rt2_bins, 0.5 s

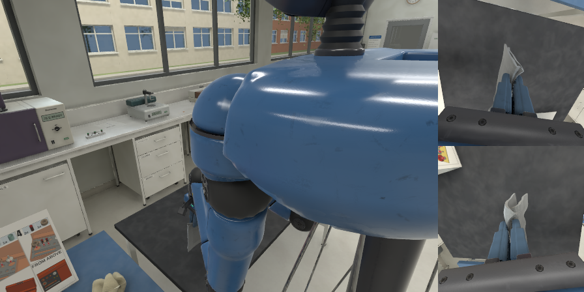R 468 -181 197, 23 0 -97, -97 1 -23, 8. L 467 -2 197, 24 0 -97, 97 0 24, 7. Base. Camera -127 478 832, 63 -67 -39, -74 -68 -3

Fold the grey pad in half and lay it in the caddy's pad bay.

0 130 114 146 127 118 128 238 130 113 147 128 118 128 241 128 128 128
